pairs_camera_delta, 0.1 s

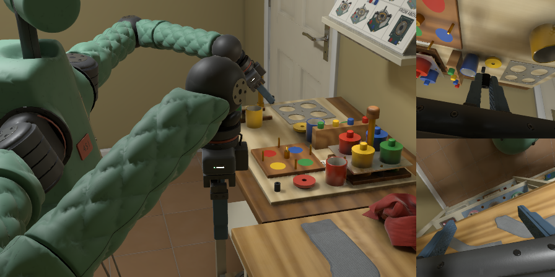R 18 114 888, 3 91 42, -1 -42 91, 110. L 187 -124 1706, 64 64 42, -18 -41 89, 14. Base. Camera 1603, -4 -91 -42

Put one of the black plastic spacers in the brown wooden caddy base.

R: position x=+0 y=+0 z=+0 rotation rx=+0.1 ry=+0.0 rz=+0.0 | L: position x=+9 y=+39 z=-35 rotation rx=-0.1 ry=+0.0 rz=+0.1 grip=-6 | base forward=+0 left=+0 turn_left=+0.0
